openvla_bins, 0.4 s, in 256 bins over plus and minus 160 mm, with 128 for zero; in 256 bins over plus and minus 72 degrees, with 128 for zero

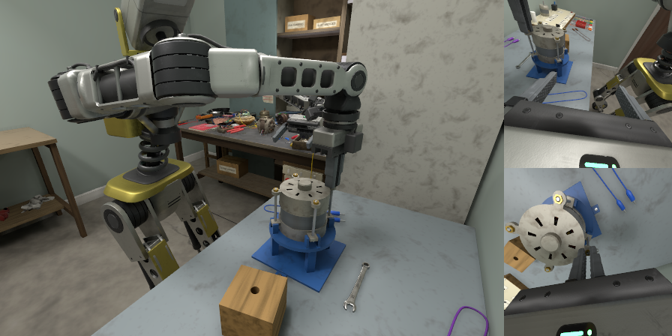R 177 28 539, 2 92 39, 75 -27 60, 9. L 127 -86 785, -55 63 -55, -80 -22 56, 110. Base. Camera 426, -2 -92 -39

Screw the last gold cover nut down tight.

128 128 128 130 207 161 0 128 128 128 128 128 128 255 128 128 128
